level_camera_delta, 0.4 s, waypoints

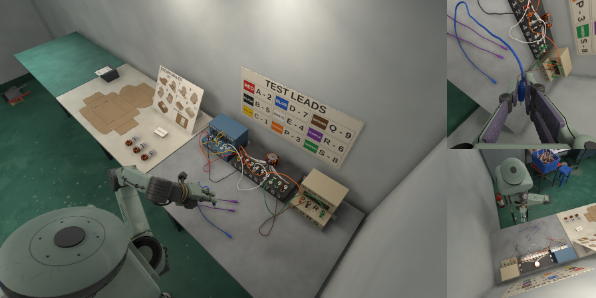R -87 825 445, 56 78 29, 78 -61 14, 10. Base. Camera 1122, -3 77 64, 100 4 0

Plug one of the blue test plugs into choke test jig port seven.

R483388541514510427490 B500500500
